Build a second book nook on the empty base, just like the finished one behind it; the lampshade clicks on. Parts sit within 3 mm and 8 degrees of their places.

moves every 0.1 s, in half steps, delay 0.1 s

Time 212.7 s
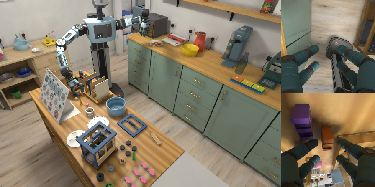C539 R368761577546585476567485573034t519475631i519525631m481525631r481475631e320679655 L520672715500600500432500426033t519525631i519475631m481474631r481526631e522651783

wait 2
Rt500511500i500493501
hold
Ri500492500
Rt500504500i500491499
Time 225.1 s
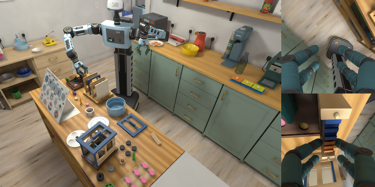C539 R369743628546586476565486575024t518480632i519520632m481528631r481472631e325671711 L513672609500600500400500494033t519525631i519475631m481474631r481526631e562652656

R500492502m500497500r500503500
R500484502i500502500
R500472502
R500456502m500498500r500502500
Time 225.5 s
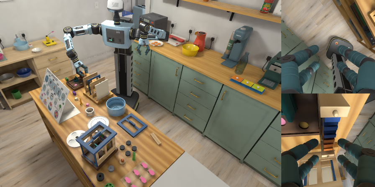C539 R369741628546586476565486575034t518475631i519525631m481526631r481474631e325671712 L513672609500600500400500494033t519525631i519475631m481474631r481526631e562652656

R500454502
hold
hold
hold
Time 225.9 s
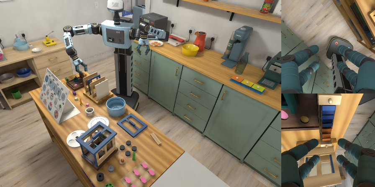C539 R369735628546586476565486575035t518475631i519526631m481525631r481475631e324669713 L513672609500600500400500494033t519525631i519475631m481474631r481526631e562652656

hold
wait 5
R485484491495488512500t500488500i500512500m500513500r500488500 L492508500
R467470476488474527500t500476500i500524500m500524500r500476500 L480520499500504500500
R439458453481454549500t500466500i500534500m500535500r500465500 L464540498500508500500
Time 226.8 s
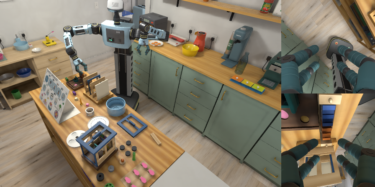C539 R369735628545586476564487576038t518472631i519527631m481527631r481473631e324669713 L513672609500600500400500494033t519525631i519475631m481474631r481526631e562652656

R416460437478438563500t500470500i500532500m500531500r500469500 L450558495500516500500
R396480426478424577500i500521499m500521499r500478499 L436580494500526500500
R383508423483416583500r500489499e524480426 L427596490500536502500
R377538425491412587500 L425604490500534502500
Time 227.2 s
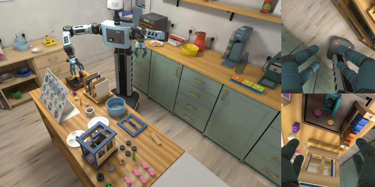C539 R356729619524594477537513592110t518436631i519563632m481562632r481438632e326666706 L505681608501600500400501502033t519525631i519475631m481474631r481526631e561652654

R378558429497410586500 L429600490500526502500
R382566435507412584500 L444582493498516502500
R388566440513418579500 L458560496498510502500
R409554453514434565500 L476536499
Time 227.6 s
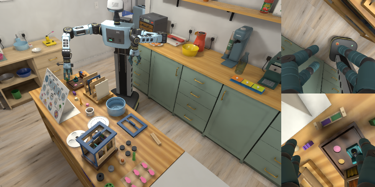C539 R336737607490597477479520596112t518434631i519565631m481565631r481434631e331665693 L494697606501600500402501518033t519525631i519475631m481474631r481526631e557653648

R432540464511452551500
R461524480508472532500
R481512491503486516500
hold
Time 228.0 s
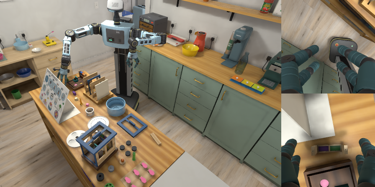C539 R322745599466591478445500584112t518434631i519565631m481565631r481434631e337669684 L491702606500600500402500521033t519525631i519475631m481474631r481526631e556653646

R498500502
hold
hold
R500520504
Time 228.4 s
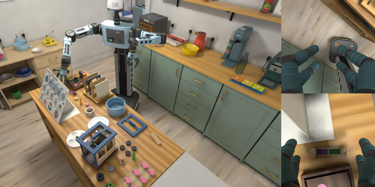C539 R321745599465591477444500583112t518434631i519565631m481565631r481434631e337669684 L491702606500600500402500521033t519525631i519475631m481474631r481526631e556653646

R498540504498500502500
R498554504
R498556502
R500548502
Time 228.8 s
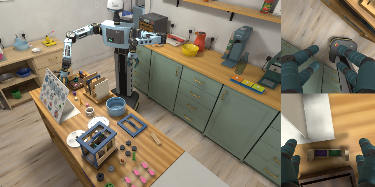C539 R321752599464590477444500583112t518434631i519565631m481566631r481434631e338671683 L491702606500600500402500521033t519525631i519475631m481474631r481526631e556653646

R500536502
R502522502
hold
hold
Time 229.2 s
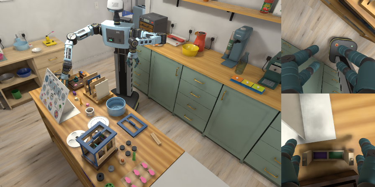C539 R321758599464590476444500583112t518434631i519565631m481566631r481434631e340675682 L491702606500600500402500521033t519525631i519475631m481474631r481526631e556653646

hold
R500498504
hold
hold
R500498502m500499499r500499498
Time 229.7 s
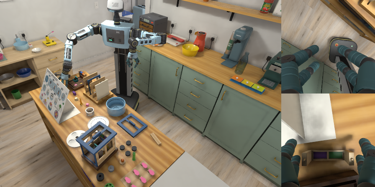C539 R321758599464590476444500583112t518434631i519565631m481566631r481434631e340675682 L491702606500600500402500521033t519525631i519475631m481474631r481526631e556653646

hold
Rm500498500r500500499
Rm500496500r500504500
Rm500495501r500505501
Rr500505501
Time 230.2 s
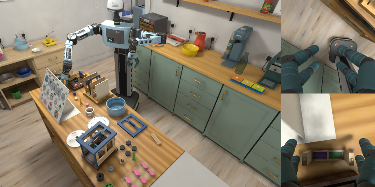C539 R321758599464590476444500583112t518434631i519565631m481564631r481434630e340675682 L491702606500600500402500521033t519525631i519475631m481474631r481526631e556653646

Rm500495500r500505501
Rr500505501
Rm500496500r500505500
Rm500495500r500505500
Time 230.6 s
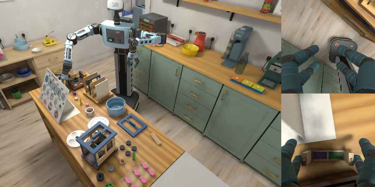C539 R321758599464590476444500583112t518434631i519565631m481558631r481440631e340675682 L491702606500600500402500521033t519525631i519475631m481474631r481526631e556653646

Rm500493501r500505500
Rm500491501r500508501
Rm500489502r500511502
Rm500487502r500514503
R502488504m500486502r500515503
R504472506
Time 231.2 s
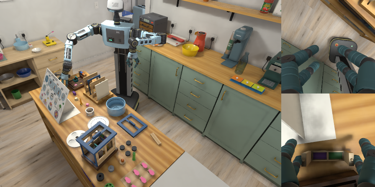C539 R321758599464590476444500583112t518434631i519565631m481557630r481441630e340675682 L491702606500600500402500521033t519525631i519475631m481474631r481526631e556653646

R511450511
R519430519500498500500
R534414534500496500500m500495501r500505501
R553402549500492500500m500493502r500508502
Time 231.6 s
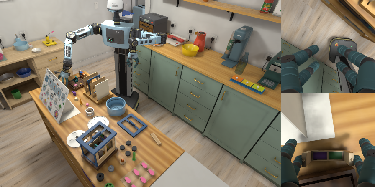C539 R322751600464590476444500583112t518434631i519566631m481557630r481441630e337671684 L491702606500600500402500521033t519525631i519475631m481474631r481526631e556653646

R572398566500490500500m500490502r500510502e461444558 Le498498498
R585402577500486500500m500487502r500514503
R595412585502486500500m500485503r500515503
R603424590502484500500m500485502
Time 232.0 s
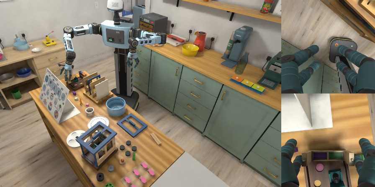C539 R333735609465590473440500580112t518434631i519566631m481558631r481441630e331662694 L491702606500600500402500521033t519525631i519475631m481474631r481526631e556653646

R607442590502484500500
R609462588502484500500
R599482576502488500500
R580498561502490500500
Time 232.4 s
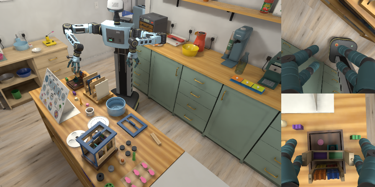C539 R350725624468590470432500574112t518434631i519566631m481557631r481442631e327659703 L491702606500600500402500521033t519525631i519475631m481474631r481526631e556653646

R554506541e504496492
hold
R513504511
hold
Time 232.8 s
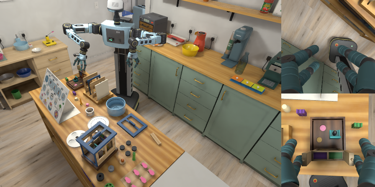C539 R361725631468590469429499571112t518434631i519566631m481557631r481441631e327658702 L491702606500600500402500521033t519525631i519475631m481474631r481526631e556653646

R500500504
hold
hold
R500504504
R502508504498500500500
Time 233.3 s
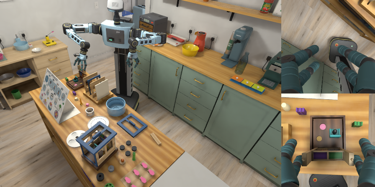C539 R361725632469590470429499571112t518434631i519566631m481557631r481441631e327658703 L491702606500600500402500521033t519525631i519475631m481474631r481526631e556653646

R502510504
R502510504
R500508502
R500508502
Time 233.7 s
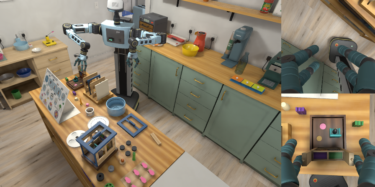C539 R362727632469590469429500571112t518434631i519566631m481557631r481441631e327659702 L491702606500600500402500521033t519525631i519475631m481474631r481526631e556653646

R500506502
R500506502
R500508502
R500508502
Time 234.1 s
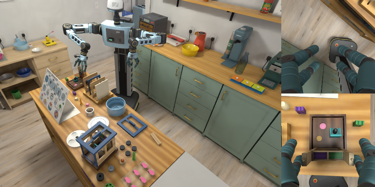C539 R362728632469590469429500571112t518434631i519566631m481557631r481441631e327659702 L491702606500600500402500521033t519525631i519475631m481474631r481526631e556653646

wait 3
Rm500498500r500501500
Rm500501500r500501500
Rm500502500r500498500
Rm500502500r500498500
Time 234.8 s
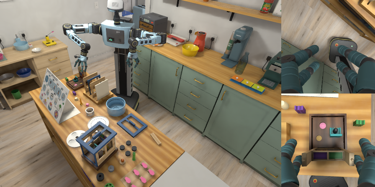C539 R362729632469590469429500571112t518434631i519566631m481559630r481440630e327660702 L491702606500600500402500521033t519525631i519475631m481474631r481526631e556653646

R500498502
R500496502
R500488502m500506501r500495501
R500478502
R500460502
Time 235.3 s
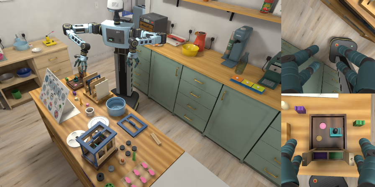C539 R362728632469590469429500571112t518434631i519566631m481563631r481436631e327660702 L491702606500600500402500521033t519525631i519475631m481474631r481526631e556653646

R500450504
R500456502
hold
hold
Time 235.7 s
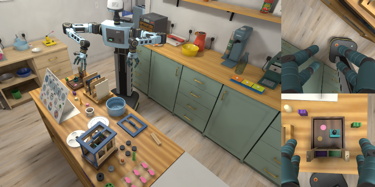C539 R362721632469590469429500571112t518434631i519566631m481566631r481433631e327657704 L491702606500600500402500521033t519525631i519475631m481474631r481526631e556653646

R500498502
hold
hold
R486490499498512492500t500512500i500489500m500488500r500512500
R470482496495528482500
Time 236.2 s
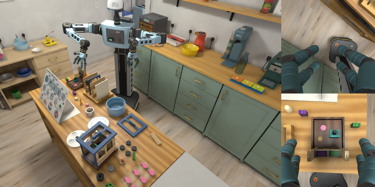C539 R362721632469590469429500571112t518434631i519565631m481566631r481434631e327657704 L491702606500600500402500521033t519525631i519475631m481474631r481526631e556653646

R443474491492550470500t500511500i500489500m500489500r500511500
R423474492492566460500t500510499i500490499m500490499r500510499
R409490493491580454500t500511500i500490500m500489500r500510500
R404514498493588454500t500511500i500490500m500489500r500511500
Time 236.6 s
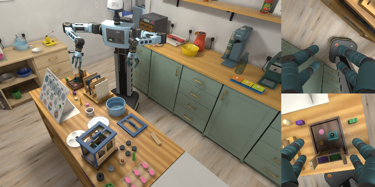C539 R352717631477594473453513587085t518450631i519551631m481552631r481448631e325658709 L491702606500600500402500521033t519525631i519475631m481474631r481526631e556653646

R406550503495592454500t500512500i500489500m500488500r500511500e494516530
R412576509499592456500t500511500i500489500m500489500r500511500
R421598513502594458500t500512500i500489500m500489500r500511500
R427608514506594460500t500512500i500489500m500488500r500511500
